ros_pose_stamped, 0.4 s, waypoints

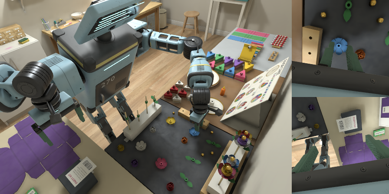R 321 -381 364, 0 0 -100, 0 -100 0, 110. L 583 109 74, 9 1 -100, 1 -100 -1, 28. Base. Camera 772 -450 819, -51 52 -68, 76 65 -7
right_pose: {position: {x: 0.3211, y: -0.3811, z: 0.3641}, orientation: {x: -1.000, y: 0.000, z: -0.001, w: 0.000}}
right_gripper: {position: 0.1100}
left_pose: {position: {x: 0.5825, y: 0.1093, z: 0.0737}, orientation: {x: -0.999, y: -0.005, z: -0.047, w: 0.003}}
left_gripper: {position: 0.0284}
base: {forward: 0.0000, left: 0.0000, turn_left: 0.000}

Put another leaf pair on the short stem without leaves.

right_pose: {position: {x: 0.3211, y: -0.3813, z: 0.3640}, orientation: {x: -1.000, y: 0.000, z: -0.001, w: 0.000}}
left_pose: {position: {x: 0.6746, y: 0.1107, z: 0.0368}, orientation: {x: -0.995, y: -0.073, z: -0.067, w: 0.009}}
base: {forward: -0.0001, left: 0.0002, turn_left: 0.000}
